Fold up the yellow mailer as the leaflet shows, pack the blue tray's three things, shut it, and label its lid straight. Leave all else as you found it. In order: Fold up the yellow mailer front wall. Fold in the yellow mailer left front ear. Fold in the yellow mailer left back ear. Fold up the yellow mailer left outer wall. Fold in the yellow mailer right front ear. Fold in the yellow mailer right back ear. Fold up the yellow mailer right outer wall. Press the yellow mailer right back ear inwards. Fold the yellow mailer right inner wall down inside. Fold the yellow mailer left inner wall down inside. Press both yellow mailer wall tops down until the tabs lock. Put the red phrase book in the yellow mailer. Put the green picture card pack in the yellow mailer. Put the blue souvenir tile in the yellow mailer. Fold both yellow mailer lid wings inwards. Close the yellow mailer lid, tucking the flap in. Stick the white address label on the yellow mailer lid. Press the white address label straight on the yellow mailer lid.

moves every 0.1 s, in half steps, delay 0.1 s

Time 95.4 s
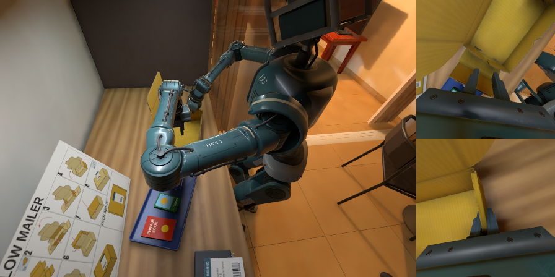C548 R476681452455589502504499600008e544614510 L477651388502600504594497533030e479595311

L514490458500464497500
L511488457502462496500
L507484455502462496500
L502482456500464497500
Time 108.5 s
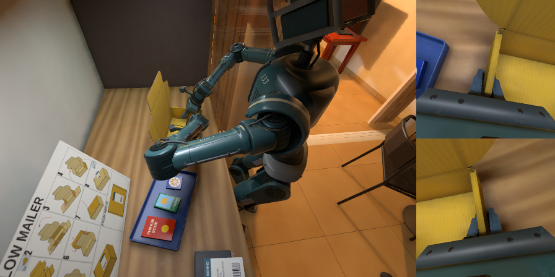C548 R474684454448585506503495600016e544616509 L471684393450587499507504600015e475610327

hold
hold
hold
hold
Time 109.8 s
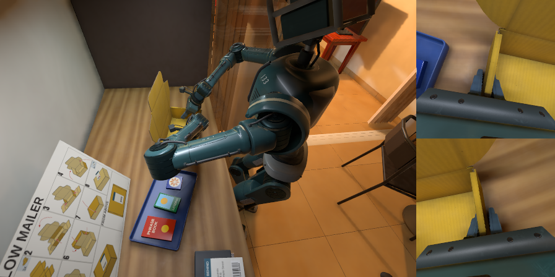C548 R474684454449586506503495600016e544616509 L471685393450587499506505600015e475610327

R499544518 L494542485490496507500
hold
R499544518
hold
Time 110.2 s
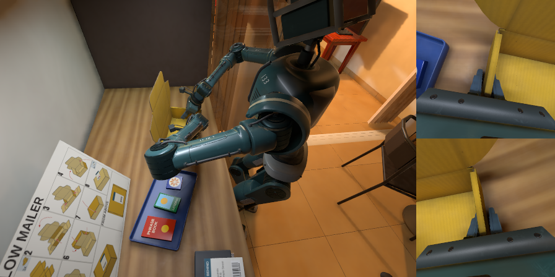C548 R474684454449586507503494600016e544616509 L471685393451587499507505600015e475610327

hold
hold
R498520511501504502508 L494520492499496508509e498506511
R498500504494504502522 L494498499505496506523
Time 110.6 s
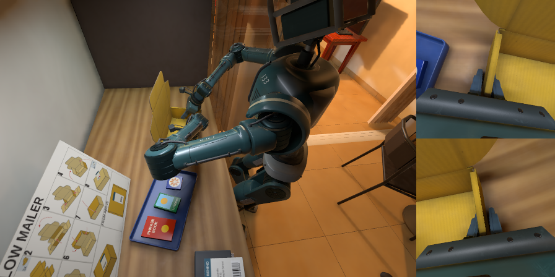C548 R474684455450586506503494600017e544616509 L471685393451587499507505600015e475610327

R498488497491504502500 L495486506506496505500
R501478492493502498514 L498478511506498501516
R504472492496500495500 L504472509503500498500
R504474495501500494500e492476499 L505474504501500494500
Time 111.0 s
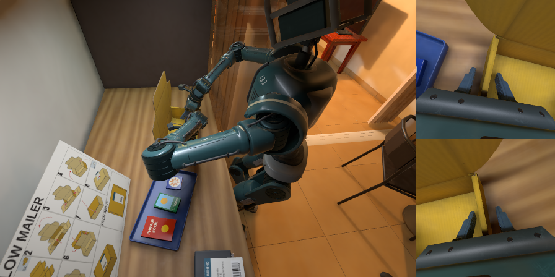C548 R474681453452588502505500600044e545615510 L472681394453588502505500600044e475608325

R502484499501500494500 L504482502
R502492499 L501492502
hold
hold
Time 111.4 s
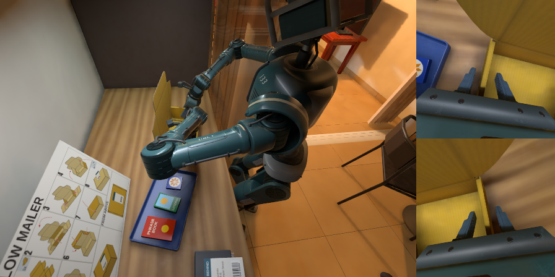C548 R475677453455589502505500600044e544611510 L472677394455589502505500600044e475606325

hold
L500502500
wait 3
R498504501 L498502501
R499502506500502500500 L496502505499502498500 B499500503
R498502511 L494500512 B497499506
R499500516500504500500 L490500517500504500500 B495499509
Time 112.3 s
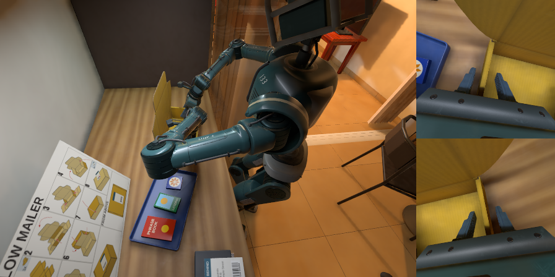C548 R475677453455589502505500600044e544611510 L472677395455589502505500600044e475606325

R498500521500506500500 L488500521 B493499512
R498502524500506500500 L485500523500506500500 B492499514
R496502528500506500500 L483500527500508500500 B491498516
R495500531500508500500 L482502533500508500500 B491498518
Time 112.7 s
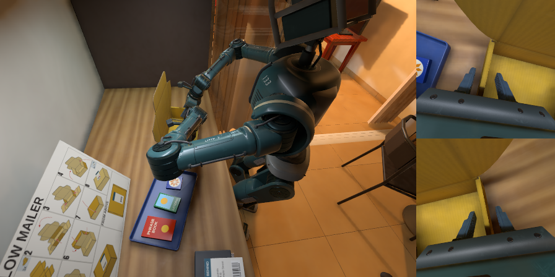C548 R475677453455589502505500600044e544611510 L472677394455589502505501600044e479606324

R495500534500508500500 L481502534500508500500e492494523 B490498520
R495502536500508500500 L479500535502508499500e493494528 B489498521
R496500538500508500500 L479500538503508500500e493496528 B488498522
R496500538500508500500 L478500541501508502500e493500530 B488497523
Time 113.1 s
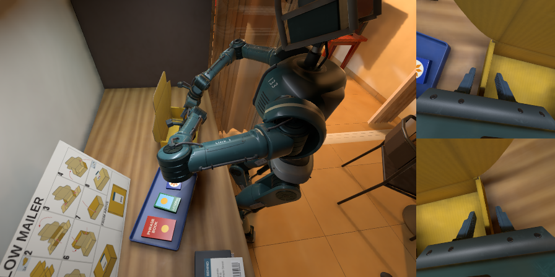C548 R474677453455589502505500600044e544611509 L472677394455589502505500600044e486605322

R496500538500510500500 L478500541500510500500 B488497523
R496500538500510500500 L479500538500510500500 B488498522
R496502535500508500500 L477500537500508500500 B489498521
R497502532500508500500e511492512 L481500534500506500500 B490498519
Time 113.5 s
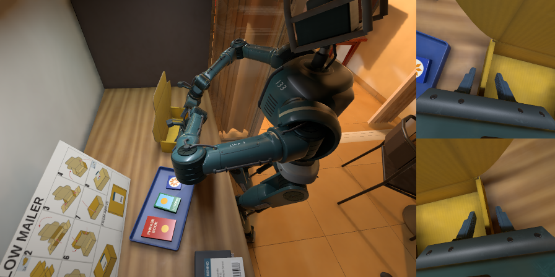C548 R475677453455589502505500600044e545610509 L472677394455589502505500600044e495605321

R495502534500508500500 L482502533500508500500 B490498518
R496500528500506500500 L484502529500508500500 B491498516
R497498522500504500500 L487500522 B493499514
R496500518500504500500 L489500518500504500500 B494499512
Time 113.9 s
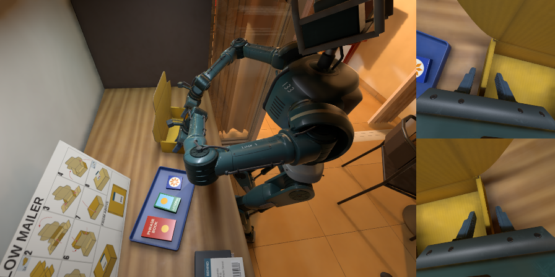C548 R475677453455589502505500600044e545609508 L472677394455589502505500600044e502605321

R497502512500504500500 L491500514 B495499509
R499500508 L494500509 B497499506
R499500506 L498500507
L500502503502502499500
